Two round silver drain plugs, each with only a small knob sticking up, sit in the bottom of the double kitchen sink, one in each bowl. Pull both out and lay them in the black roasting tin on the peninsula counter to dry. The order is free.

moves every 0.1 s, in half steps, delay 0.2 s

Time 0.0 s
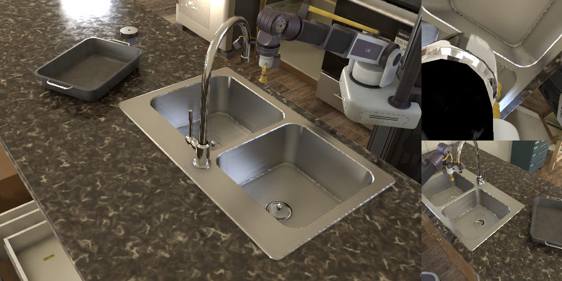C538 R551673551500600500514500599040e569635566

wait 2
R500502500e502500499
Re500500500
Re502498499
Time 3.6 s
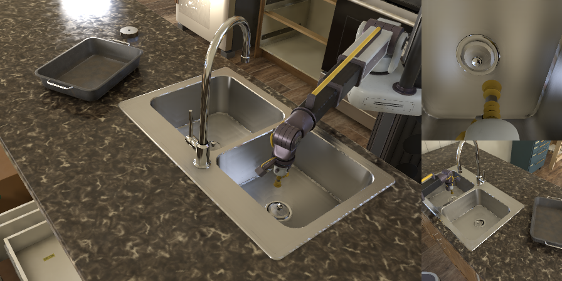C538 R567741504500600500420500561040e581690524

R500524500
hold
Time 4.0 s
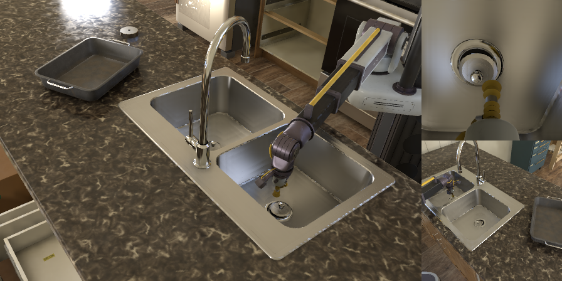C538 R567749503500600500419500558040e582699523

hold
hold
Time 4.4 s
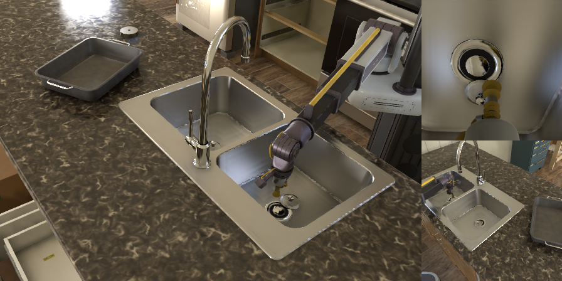C538 R567749503500600500419500558040e582699523

R529506534500498500500
R529506536
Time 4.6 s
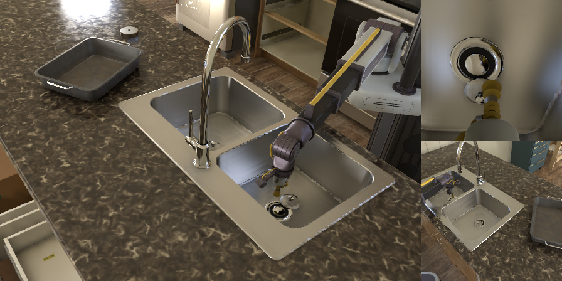C538 R568750504500600500419500558040e582699524

R527506530
R520504522
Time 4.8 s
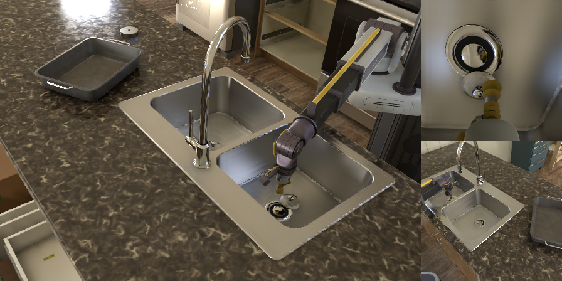C538 R571750508500600500418500558040e585699527

R511502511
hold
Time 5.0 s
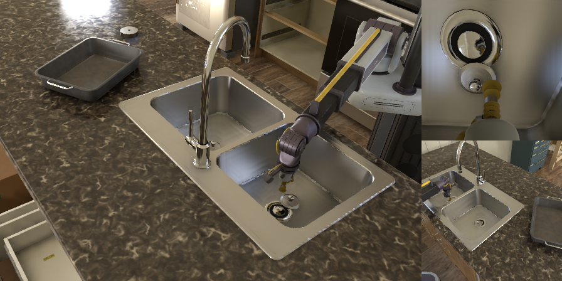C538 R574751511500600500418500558040e588700531

hold
hold
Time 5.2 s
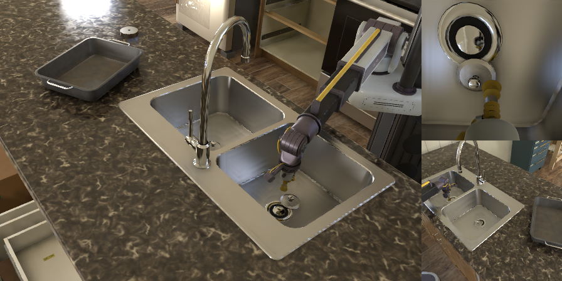C538 R574751512500600500418500558040e589700532

R507506508
R515516516
R514530514
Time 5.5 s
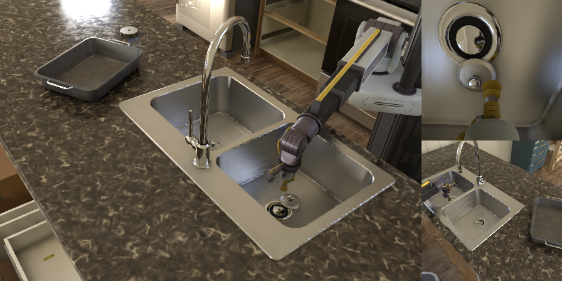C538 R575751512500600500418500558040e589700532

R507540506
R503540501
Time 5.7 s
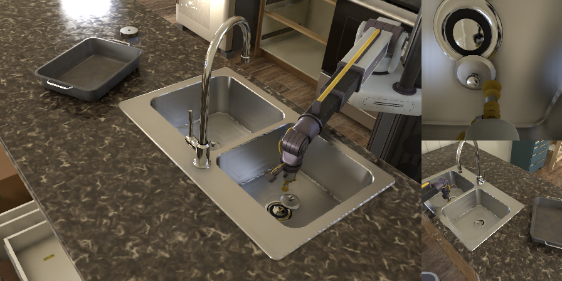C538 R576753514500600500418500558040e590701533

R502532499
R504518494500498500500
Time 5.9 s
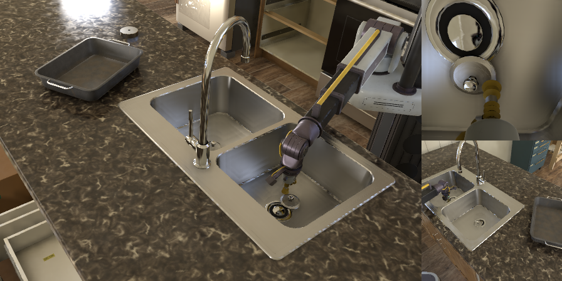C538 R577757514500600500418500558040e591705534

R507508491
R508502493
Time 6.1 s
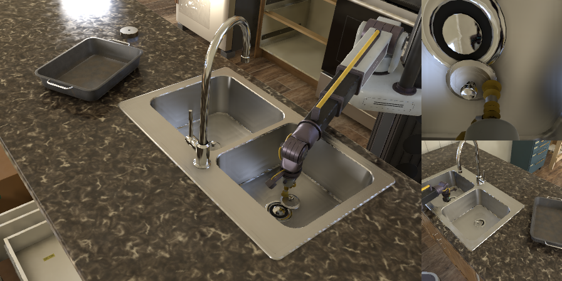C538 R577760514500600500418500558040e591708534

hold
hold
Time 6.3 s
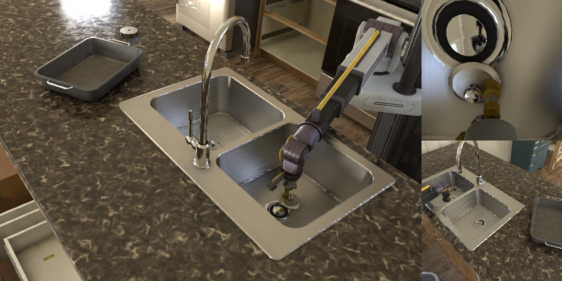C538 R578761513500600500418500557040e592709533

hold
R498502501500500500460
R498504501
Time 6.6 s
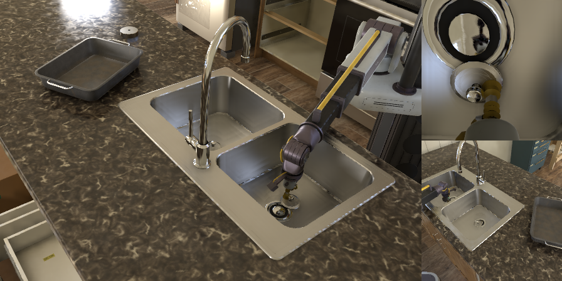C538 R578761512500600500418500557040e592709533

R500504500
hold
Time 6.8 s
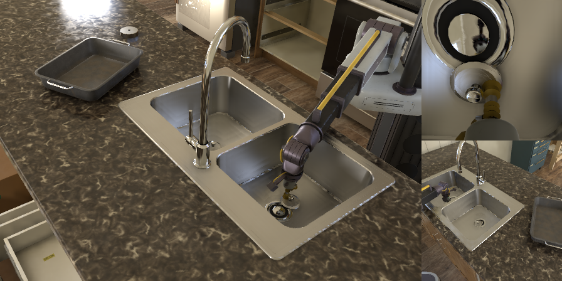C538 R578761512500600500418500557040e592709533

hold
hold
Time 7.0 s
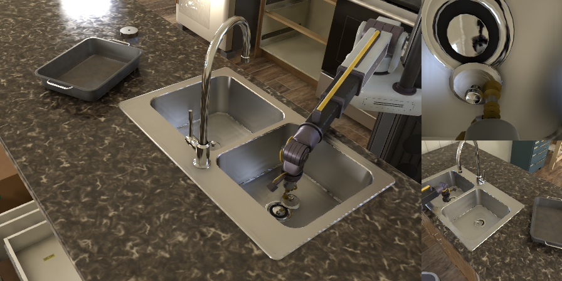C538 R578761513500600500418500557000e592709533

hold
R500480500
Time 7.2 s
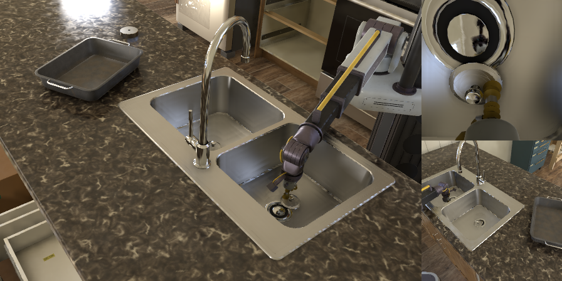C538 R578761512500600500418500557000e592709533

R499454503
R499422513
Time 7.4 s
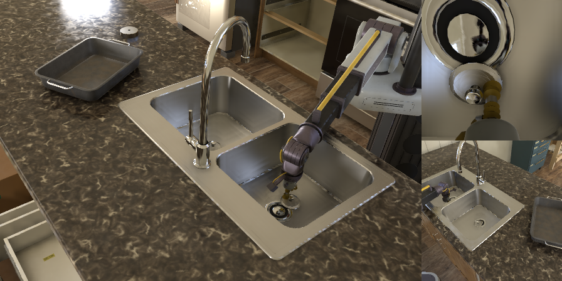C538 R578761512500600500418500557000e592709533

R495402526500502500500
R495394541500504500500
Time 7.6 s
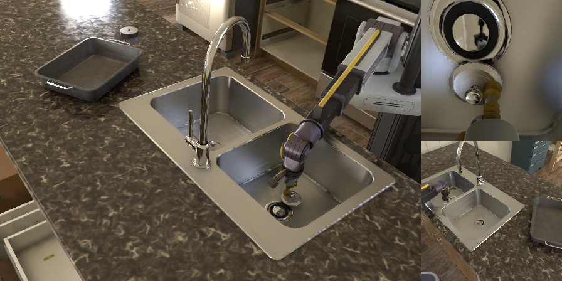C538 R578756513500600500418500557000e592706533

R493394552500506500500
R491398564500508500500
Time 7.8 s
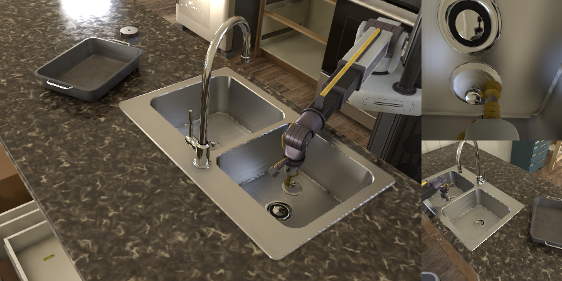C538 R577745516500600500418500558000e592698535

R487402570500510500500
R487408576500510500500
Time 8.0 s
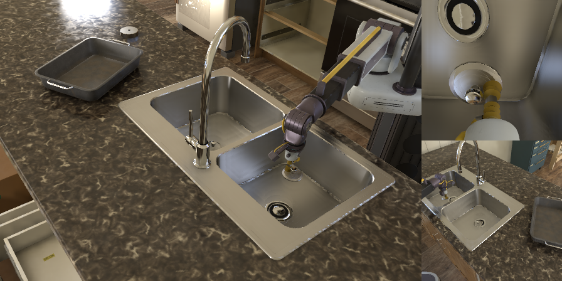C538 R577735521500600500419500559000e592688540

R485414581500510500500
R482422589500512500500
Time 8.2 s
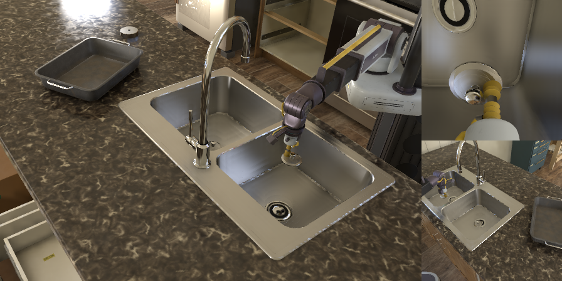C538 R575725529500600500422500562000e591680547

R475430594500514500500
R469440601500516500500
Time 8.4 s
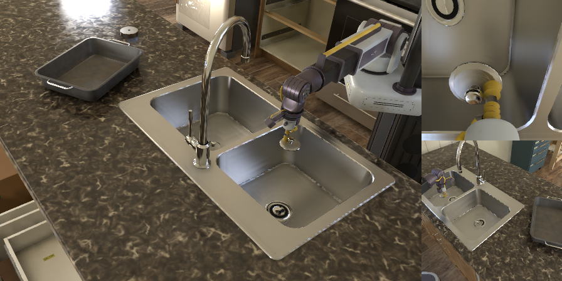C538 R574716537500600500424500565000e590672554

R462450604502518499500
R453462603502520499500
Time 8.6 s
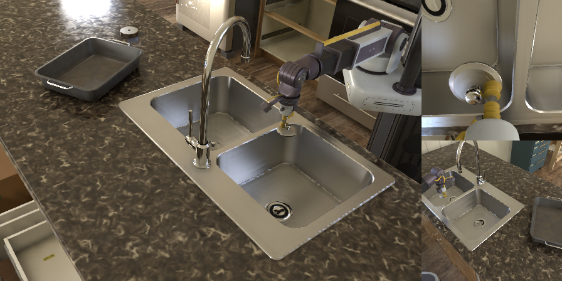C538 R571710547500600499427500569000e589666563

R445468604502522499500
R434474600501522502500
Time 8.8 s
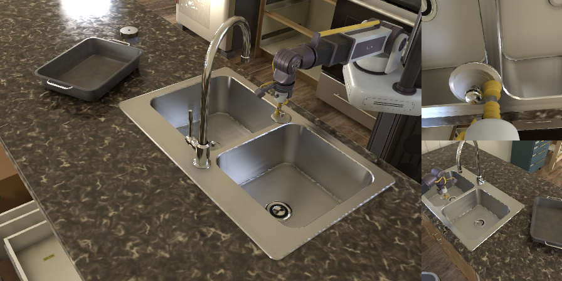C538 R567705557500600500432500573000e586662572

R425478593501522502500
R414482582500522500500
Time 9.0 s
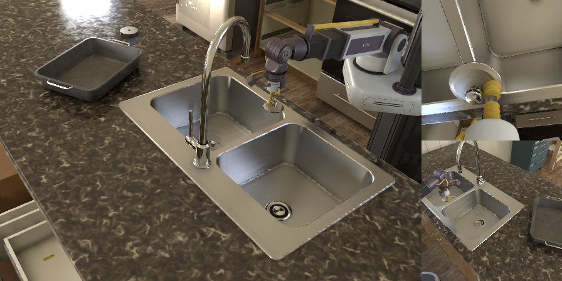C538 R561702567501600500438500578000e581659581

R407484574500520500500
R402486567500518500500
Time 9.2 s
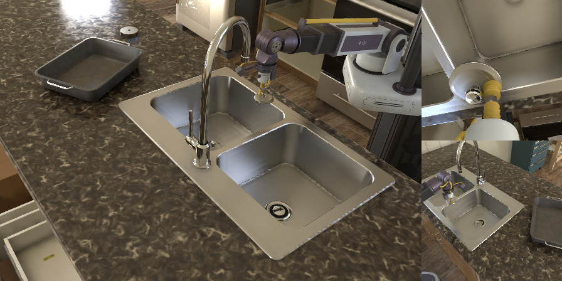C538 R553700577500600500444500583000e576657589

R398486563503518501500
R395486560503518501500
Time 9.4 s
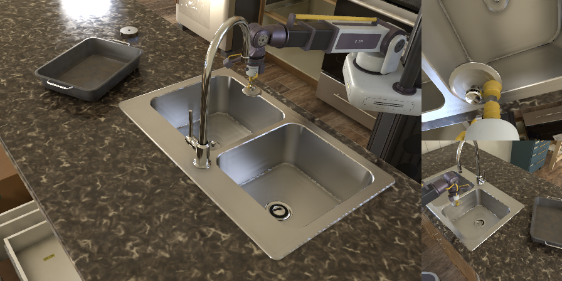C538 R544699584500600499449501586000e567656595

R394488558500518500500
R393488556500516500500
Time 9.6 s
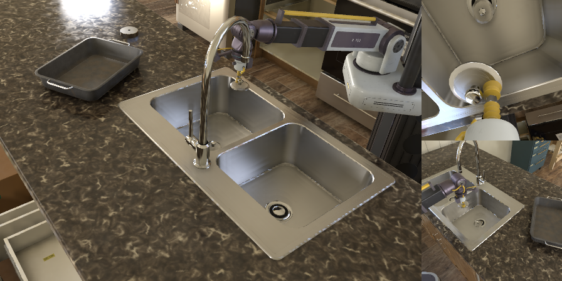C538 R534697590500600500455500589000e558654600

R392488554500514500500
R390488553501514502500
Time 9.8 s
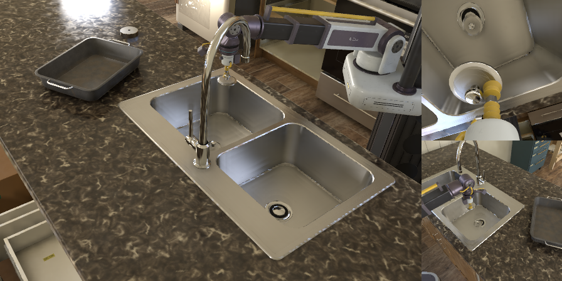C538 R523696596501600500460501592000e548653604

R390490553501514502500
R392490552500512500500
